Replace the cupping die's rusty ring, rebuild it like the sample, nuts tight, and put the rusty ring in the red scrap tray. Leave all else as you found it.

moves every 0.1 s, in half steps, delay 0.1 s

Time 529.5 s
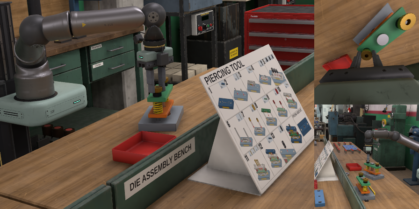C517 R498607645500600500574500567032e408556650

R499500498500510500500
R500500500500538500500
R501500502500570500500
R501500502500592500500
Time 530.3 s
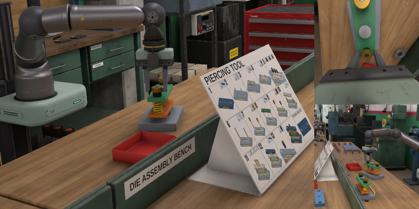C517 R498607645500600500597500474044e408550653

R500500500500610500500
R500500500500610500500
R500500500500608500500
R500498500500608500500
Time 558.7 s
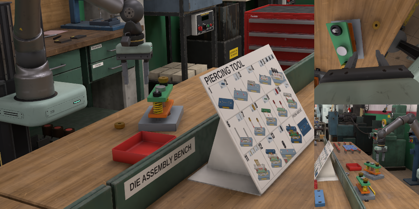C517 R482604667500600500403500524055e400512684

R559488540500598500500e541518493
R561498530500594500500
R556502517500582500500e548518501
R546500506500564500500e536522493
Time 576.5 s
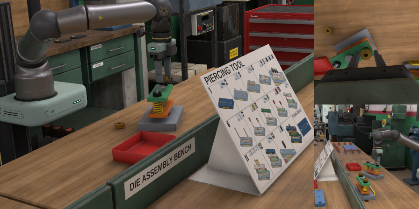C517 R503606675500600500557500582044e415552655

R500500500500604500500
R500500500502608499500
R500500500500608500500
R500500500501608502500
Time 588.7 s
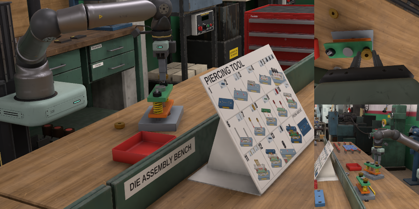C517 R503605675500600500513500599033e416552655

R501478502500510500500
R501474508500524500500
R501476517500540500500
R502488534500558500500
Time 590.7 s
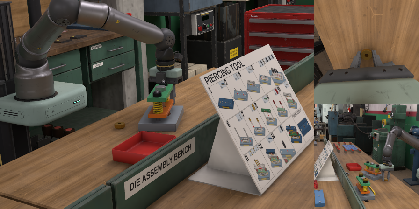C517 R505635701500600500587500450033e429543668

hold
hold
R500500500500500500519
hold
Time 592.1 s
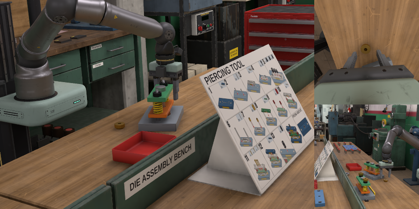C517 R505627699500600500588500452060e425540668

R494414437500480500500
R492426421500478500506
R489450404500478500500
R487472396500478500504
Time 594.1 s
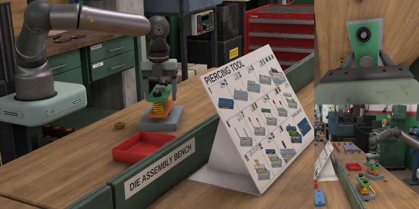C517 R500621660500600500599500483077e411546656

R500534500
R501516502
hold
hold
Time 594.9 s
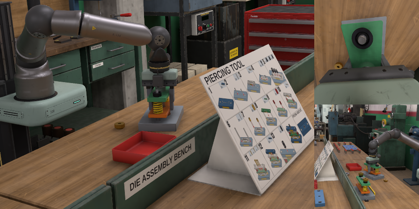C517 R500627660500600500599500483058e412549655

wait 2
R500490500
R500476500
R500454500
R502430499
R500406500
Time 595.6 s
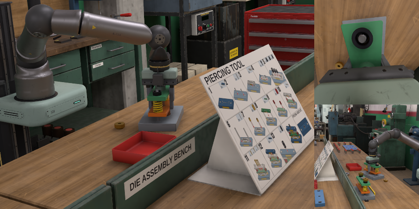C517 R500625660499600501599501483058e412548655

R500408500
R500420500
R501434502
R505450507
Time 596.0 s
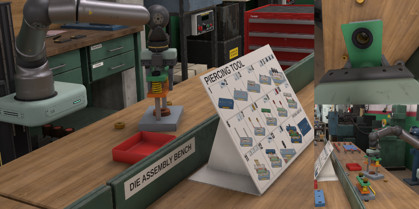C517 R500609660500600501599500483058e410542658

R511466515
R528480529
R544484542
R560486542
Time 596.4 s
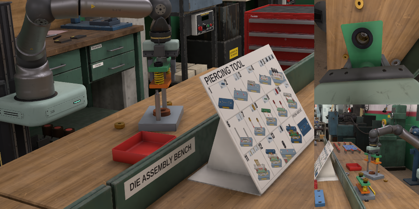C517 R504603663500600501599500483058e413540661

R568490536
R571506528
R568526520
R562546512
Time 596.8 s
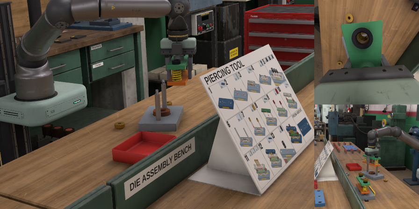C517 R519605671499600501599501483058e428545666

R556560508
R549564507
R544560505
R532548503
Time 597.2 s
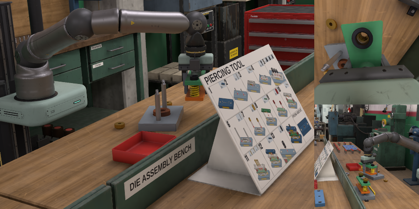C517 R532621673499600501599501483058e441557670

R525534502
R513516501e513532501
R506506499e506532493
R504504498e504528494
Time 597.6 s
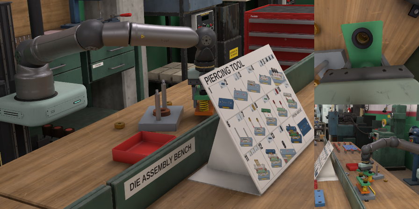C517 R538632674499600501599501483058e448566672

R503506501
R501506502
R498500501
R498492501
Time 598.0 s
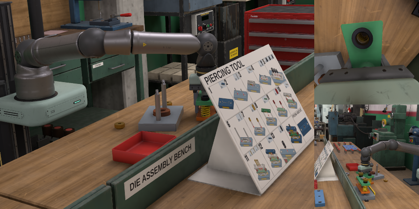C517 R539637674500600501599500483058e448571671

hold
hold
R498486501
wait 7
R498498501500500500520
hold
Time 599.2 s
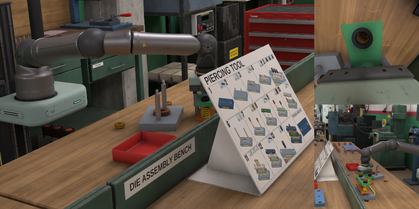C517 R539637674500600500599500483058e448571671

hold
hold
R497502499
R499492498
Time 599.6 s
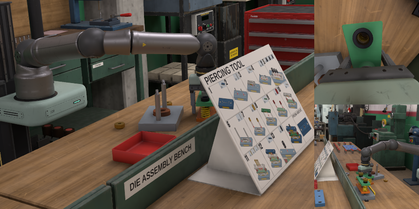C517 R539636674500600500599500483078e448571671

R498478496
R497456497
R493438494
R493430494
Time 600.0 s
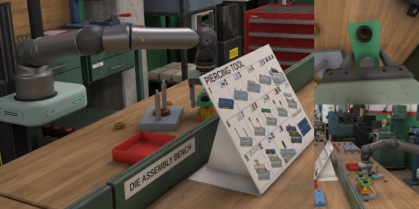C517 R538629673500600500599500483078e448569671

R490432493
R477442493
R459448485
R432448480
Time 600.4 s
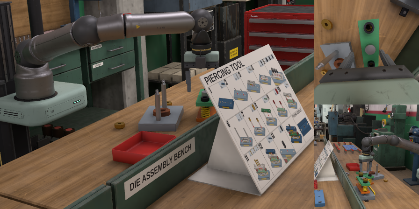C517 R534615672500600500599500483078e445561671

R413446477502504499500
R407448477508520499500
R413456481518538496497
R435472487525556491500
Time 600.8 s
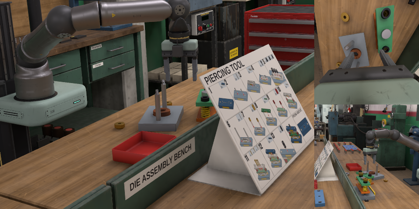C517 R516604667502600504596499473078e427551662

R457486492529570485497
R473494494529576481500
R480496494527578477500
R483496492523576473500
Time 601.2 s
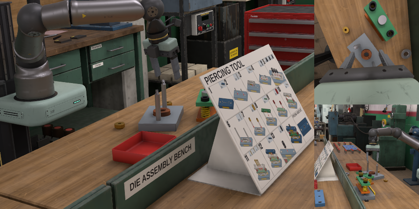C517 R507601665521596518568499427073e406548654

R483496490518576470496
R481498486512576468500e403456514
R482508484508574468500
R485534485504564470500
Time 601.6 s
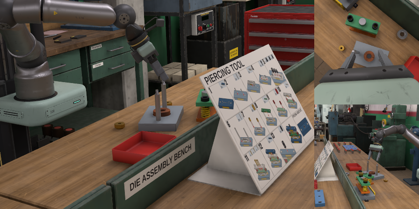C517 R503601662551586508516499401069e385541654

R487558490500550476500
R492576492501530487500
R497576497501514493500e552468534
R499558498e540488515
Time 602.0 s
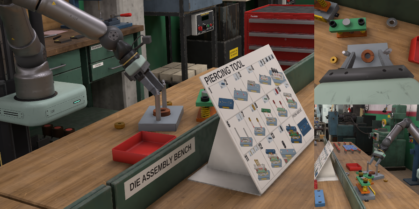C517 R500615660563577490485500401069e384524666

R499534503e524498505
R500516500
hold
hold
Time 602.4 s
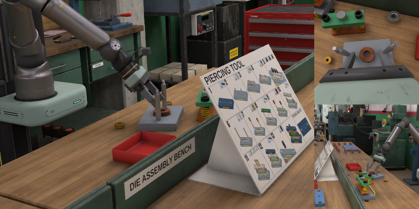C517 R500622660563577489483500401069e390523668

hold
hold
R503506501
R506516499
R508524499
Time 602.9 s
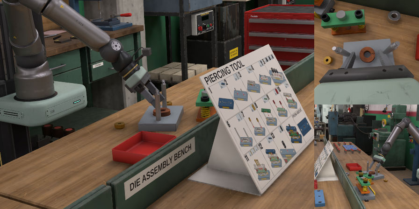C517 R500622660563577489483500401069e390523668

R508526499
R507524497
R505518498
R504510498
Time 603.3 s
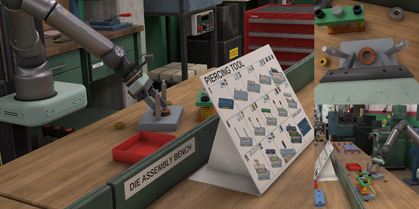C517 R502628660563577489483500401069e392528663

hold
hold
R498500501500500500471
hold
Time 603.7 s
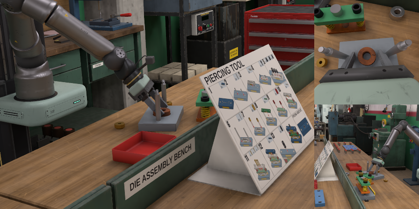C517 R502629660563577489483500401069e393530662

hold
hold
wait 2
R501488502e505484515
R497478503e502472525
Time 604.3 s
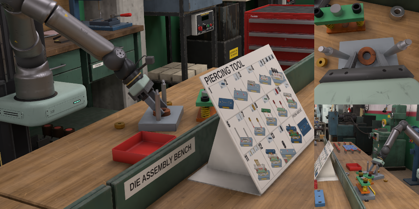C517 R502629660563577489483500401055e392530662

R483472512e487468525
R466474522e470470522
R452482521
R448484512
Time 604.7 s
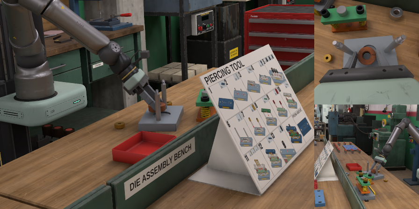C517 R497624663563577489483500401055e390524667

R453488481
R462492449500498500500e466492508
R474496420e447536464
R479498402e428578431
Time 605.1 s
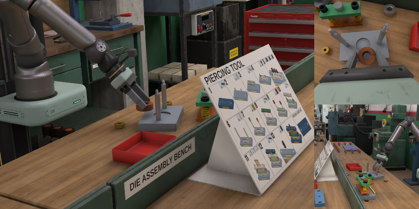C517 R488622656563577490484500401055e381520670

R487498390
R493498385
R497498379
R499498378
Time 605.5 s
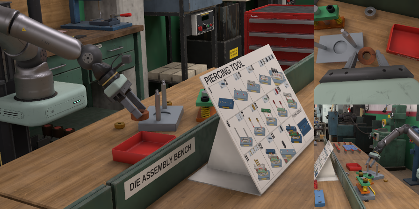C517 R485622632563577490484501401055e367540655

R502500379500498500500
R504500380
R503500392
R502498405497500499500e531532486
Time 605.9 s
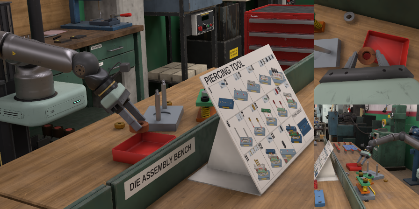C517 R486622605563577492485501401055e366560646

R504496429e532512493
R502496455e523504497
R499498478e513498499
R499498494e504496500
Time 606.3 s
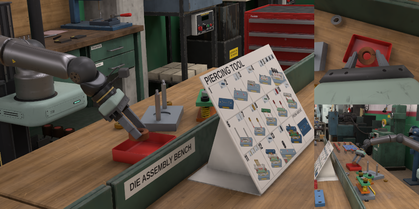C517 R486622591564577491485501401055e372565643

hold
hold
R500498500
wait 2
R504508500
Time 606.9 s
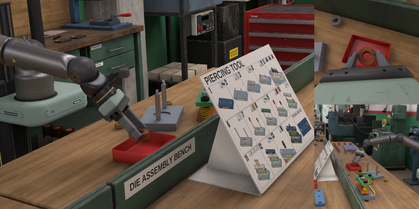C517 R486622591564577491485500401055e373564643

R509518500e512504497
R514530498e519502498
R517536499e521506497
R511532500
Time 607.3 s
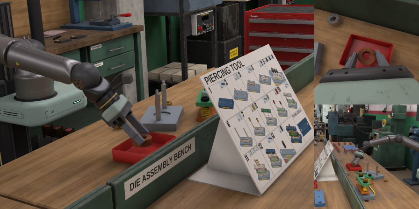C517 R489627591564577491485500401055e375565643

R504522500
R503516501
R503514501
hold
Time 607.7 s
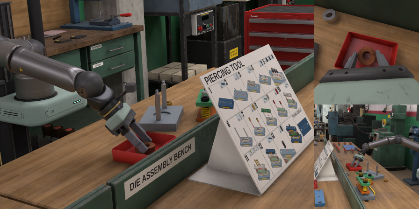C517 R490632591564577491485500401055e377568642

R497502499
hold
hold
R500498500
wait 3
R500500500500500500514
hold
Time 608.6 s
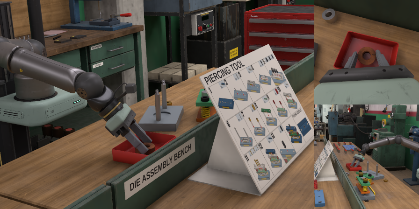C517 R490633591564577491485500401055e377568642

hold
hold
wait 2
R496490500
R492478501
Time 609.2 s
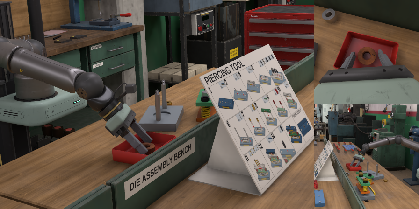C517 R490632591564577491485500401069e377568642

R488462503
R492456506
R508468514
R534484522500498500503
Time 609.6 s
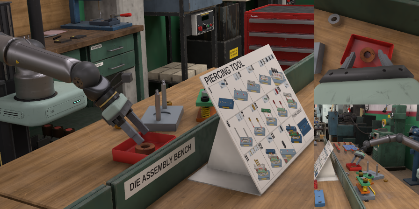C517 R488624592564577491485500401069e375564643

R564494535
R584498546500498500504
R598500555
R604502557500498500503
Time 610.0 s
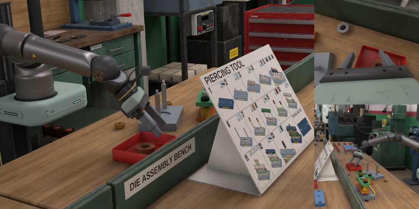C517 R503623600564577492487500401075e384561644

R604504559
R604508557500498500500
R595510552
R578510542
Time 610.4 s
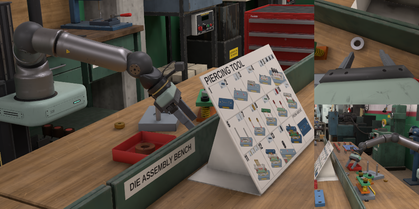C517 R526624613564577493488500401078e404561647

R552508530
R532506519500498500503
R513502510
hold
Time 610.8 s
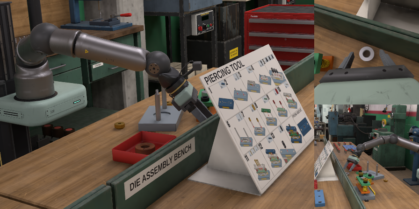C517 R537626619564577494489500401081e415563651

hold
hold
hold
R504508498
R508516499
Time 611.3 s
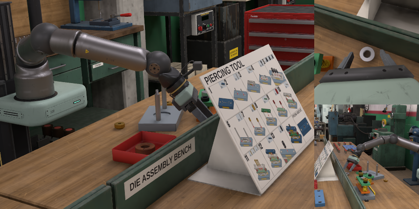C517 R537626619564577493489500401081e415563651

R511526500
R511528500
R510526498
R505518498499502498500
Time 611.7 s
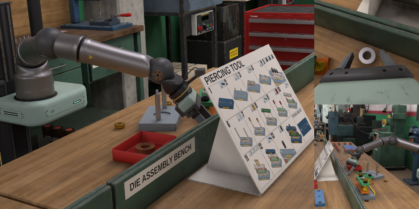C517 R539631619564577493489500401081e418566651

R503510501
hold
hold
R500500500500500500460
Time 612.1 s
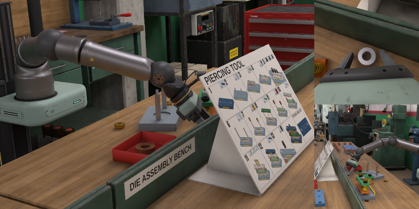C517 R540633619564576493489500401081e419568651

R500500500500500500460
R500500500500500500473
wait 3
R499488503
R494472507
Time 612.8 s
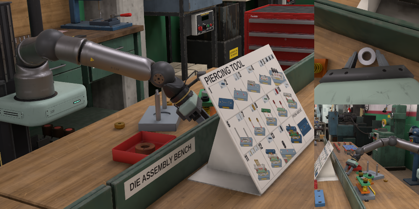C517 R540633619564576493488500401055e419568651

R482454519
R466442532
R449428548
R441418561500502500500
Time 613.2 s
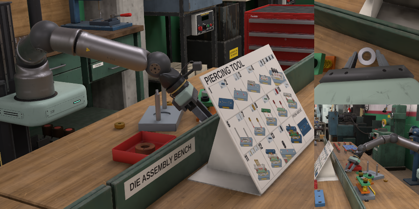C517 R536625623564576492488500401055e413559651

R437412565
R436414567500502500500
R429424573
R425438579501502502500
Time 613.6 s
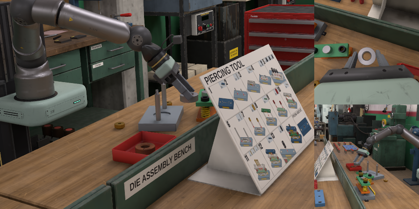C517 R522607637564576491487500401055e399537658

R424462577
R428490575500502500500
R441526561
R458556544
